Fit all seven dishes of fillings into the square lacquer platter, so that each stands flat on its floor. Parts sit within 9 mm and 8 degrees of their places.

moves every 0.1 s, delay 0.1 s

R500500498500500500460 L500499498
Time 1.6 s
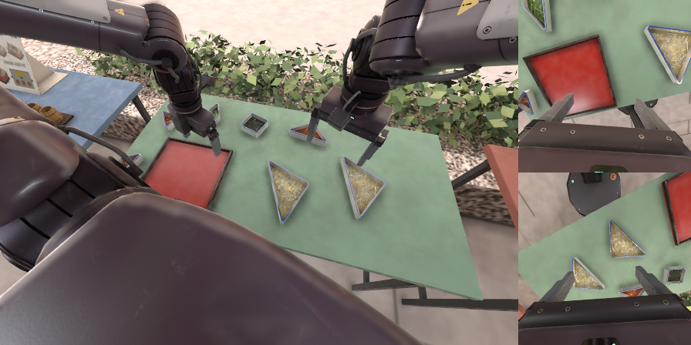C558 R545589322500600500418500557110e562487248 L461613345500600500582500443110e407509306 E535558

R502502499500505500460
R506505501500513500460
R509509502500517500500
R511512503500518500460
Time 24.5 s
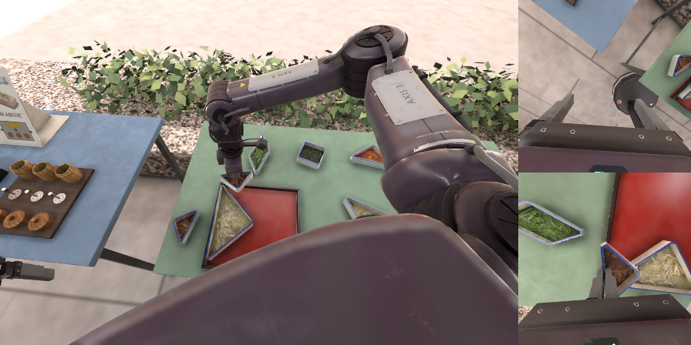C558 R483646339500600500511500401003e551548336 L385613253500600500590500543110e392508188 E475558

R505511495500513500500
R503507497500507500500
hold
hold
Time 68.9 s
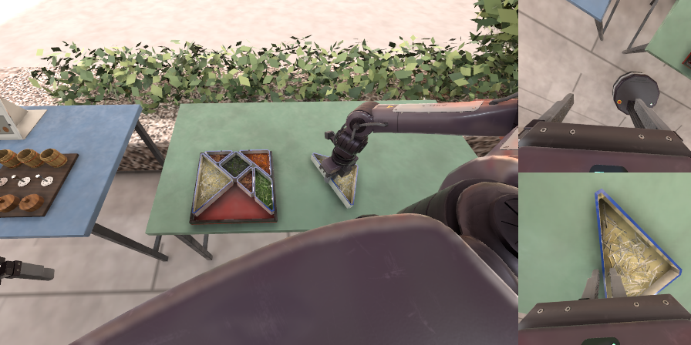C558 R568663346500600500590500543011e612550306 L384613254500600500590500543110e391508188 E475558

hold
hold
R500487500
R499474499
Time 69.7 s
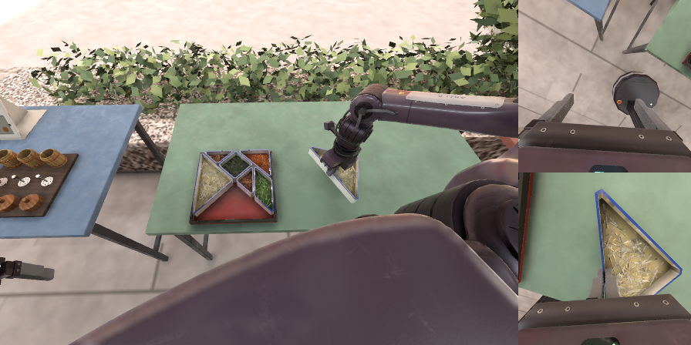C558 R563649344499600500586501551003e615549301 L384612254500600500590500543110e391508188 E475558

R458489482500484499500
R455496480501484499500
R454498479501484500500
R453498479500484500500
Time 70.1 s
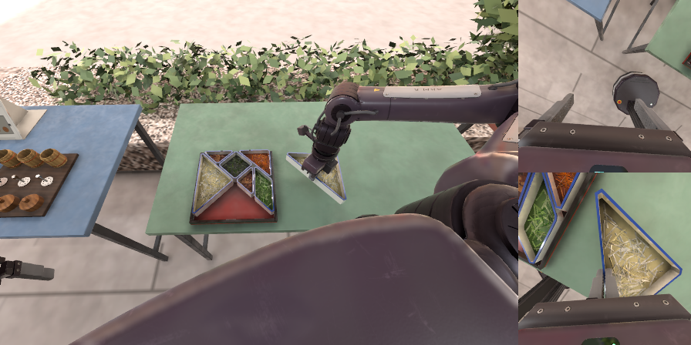C558 R547645337500600500573500568003e609548310 L384613254500600500590500543110e391508188 E475558

R453498479500484500500
R453498479500484500500
R454499479501484500500
R454499479501483500500
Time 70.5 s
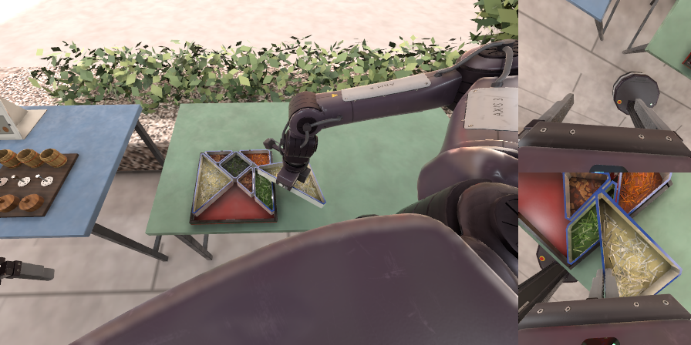C558 R524645326500600499552500586003e593547324 L384613254500600500590500543110e391508188 E475558

R454498479500484500500e449499523
R454498479500484501500e447499519
R454498479501484501500e447499514
R454499479501484500500
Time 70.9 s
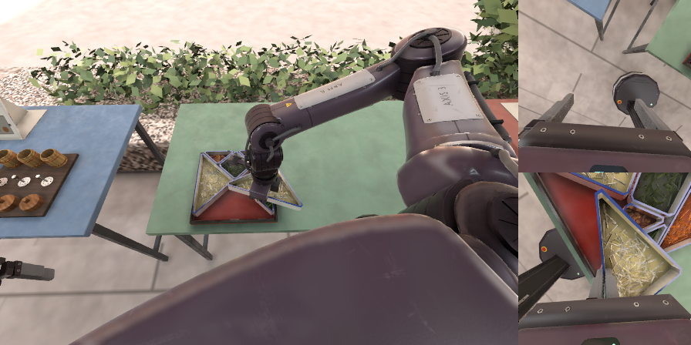C558 R503645317500600499528501596003e571547334 L384613254500600500590500543110e392508188 E475558

R457501481501484500500
R463505483501484500500
R472508487500486501500
R481509491500489501500
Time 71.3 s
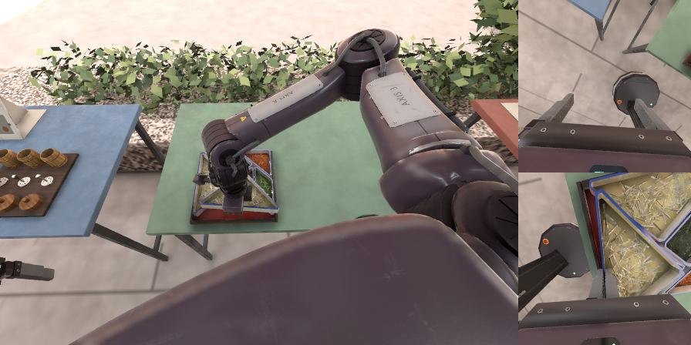C558 R485647309500600500504500600003e549549336 L385613254500600500590500543110e392508188 E475558

R491506495501494501500
hold
R501498500501500500500
hold
R501499500
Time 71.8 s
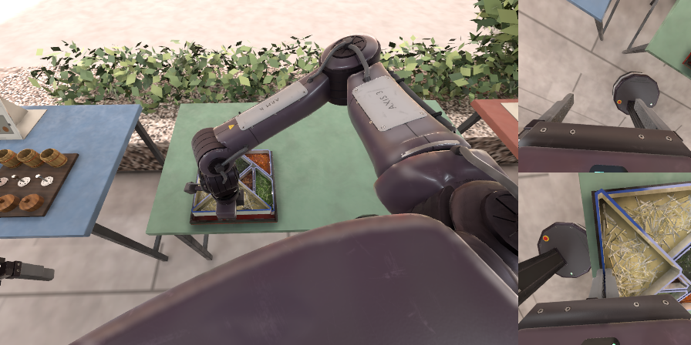C558 R481650307500600500496500600003e542551336 L385613254500600500590500543110e392508188 E475558

R502506500
R503514500
R503518500
R501517500
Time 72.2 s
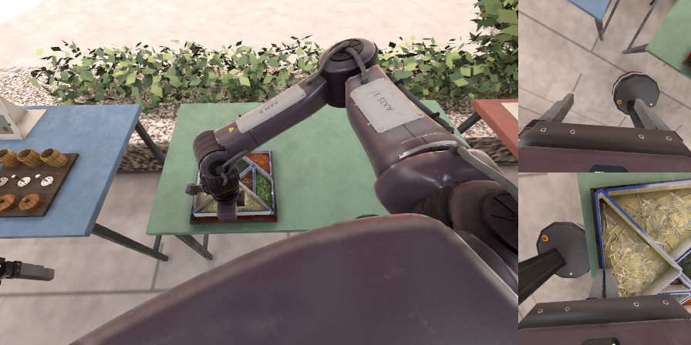C558 R481653308500600500496500600003e542553336 L385613254500600500590500543110e392508188 E475558

R501514500
R501510499
R501504500
R501500500
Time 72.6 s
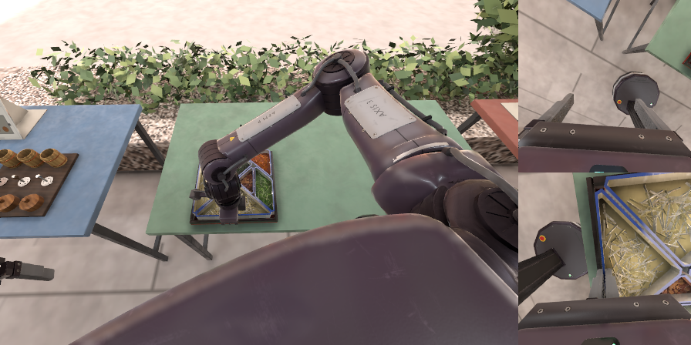C558 R481660308500600500496500600003e541557335 L385613254500600500590500543110e392508188 E475558

hold
hold
R501500499500500500511
hold
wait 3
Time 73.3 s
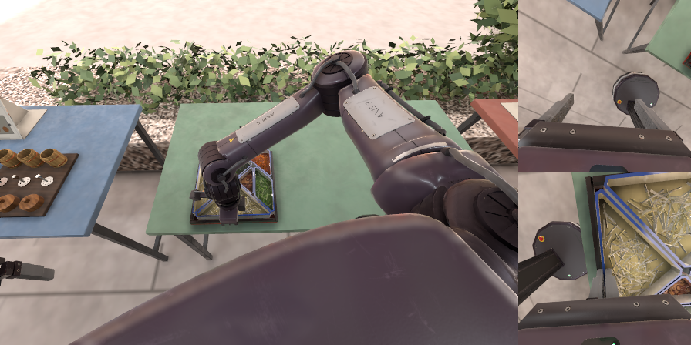C558 R481660308500600500496500600005e541557335 L385613254500600500590500543110e392508188 E475558

hold
R502492500
R501478500
R504465503
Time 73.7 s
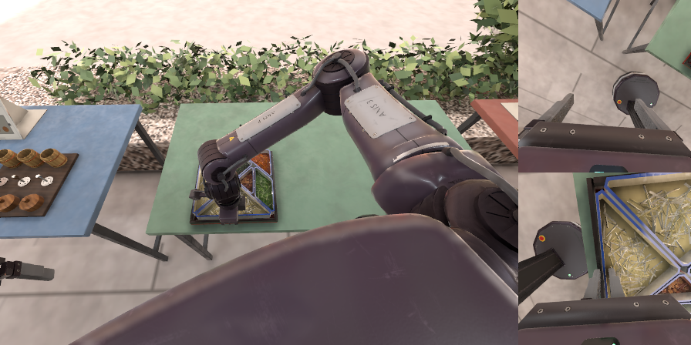C558 R482659308500600500496500600014e541557335 L385613254500600500590500543110e392508188 E475558

R510456509
R514452516500500500540e523460502
R518454521500500500540e527454499
R520459523500500500540e527455494
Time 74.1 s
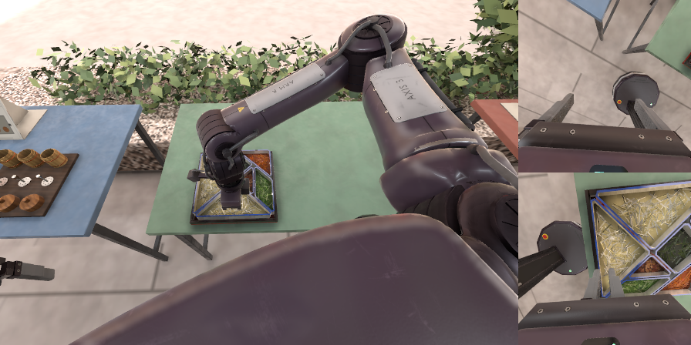C558 R486639313500600500496500600014e548545336 L385613254500600500590500543110e392508188 E475558

R520465522500500500540e529467493
R515475516500500500540e520482494
R507489507500500500540
R502498501500500499540
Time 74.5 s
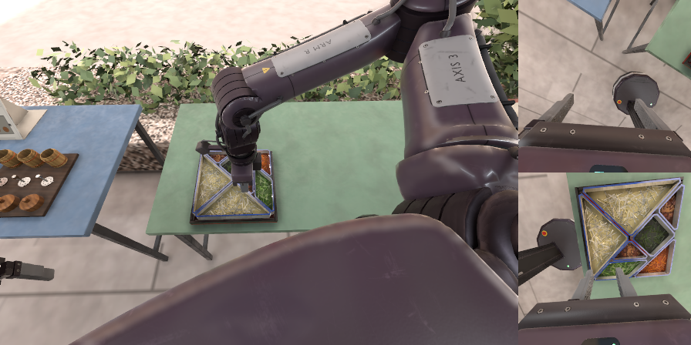C558 R492626321499600501496499600040e560530334 L384613254500600500590500543110e392508188 E475558

R500500499500500499540
R500500499500500500540
R501500500500500500536
R502500500
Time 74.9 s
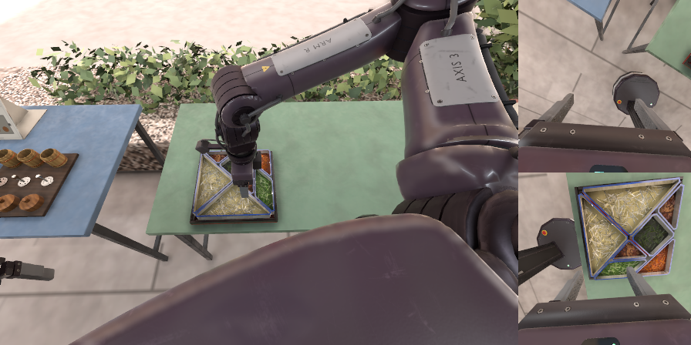C558 R492625321500600500496500600085e560529334 L385613254500600500590500543110e392508188 E475558

hold
R501500499
hold
hold
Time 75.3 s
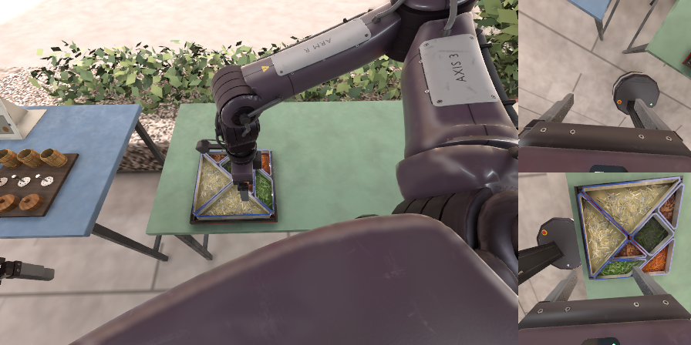C558 R492626321500600500496500600100e560529334 L385613254500600500590500543110e392508188 E475558

hold
hold
hold
hold
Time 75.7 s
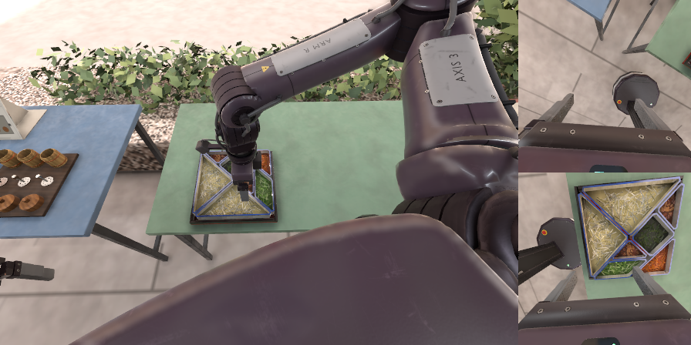C558 R492626321500600500496500600100e560529334 L384613254500600500590500543110e392508188 E475558

done
